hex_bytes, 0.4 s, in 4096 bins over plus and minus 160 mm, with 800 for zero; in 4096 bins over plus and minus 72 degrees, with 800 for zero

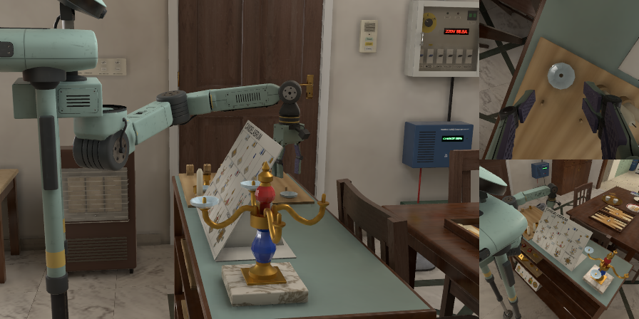R 157 422 1833, 0 100 0, -81 0 -59, 70. Base. Camera 515, 0 21 98, 100 -2 0

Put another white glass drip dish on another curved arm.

8008008008008008006AD80D739800
